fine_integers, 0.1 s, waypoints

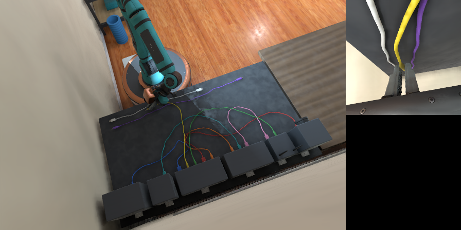R 493 73 28, 40 -65 -64, 85 52 0, 8. Camera 1003 342 1133, -38 -11 -92, -3 99 -11
49274,7258,2766,11369,20329,-5351,833

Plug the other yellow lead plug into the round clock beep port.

52272,7363,6766,10311,20773,-4873,0
